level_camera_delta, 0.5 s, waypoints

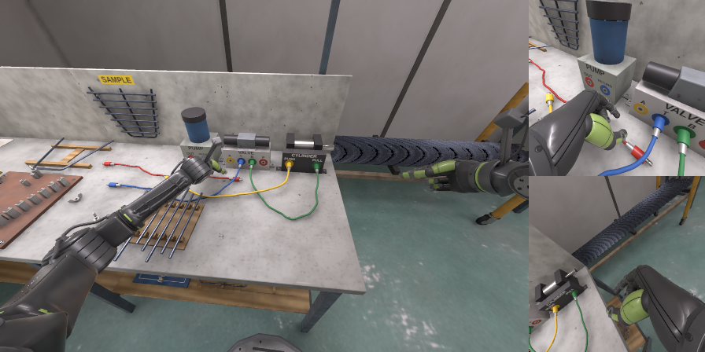R 380 345 376, -66 59 46, 73 34 60, 14, tips 15 26 125, 15 67 125, 6 43 74, -10 40 66, -21 39 59. L -172 505 576, 45 78 44, 71 -1 -71, 14, tips 15 -27 124, 15 -67 125, 6 -43 74, -10 -40 66, -22 -40 60. Base. Camera 551, 0 69 73, 100 0 0

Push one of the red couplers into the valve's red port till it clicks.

R500501501500500500501t500500500i500500500m500500500r500501500l499500500 L506505500502540497499t500500500i500500500m500500500r500500500l500500500 B500500499
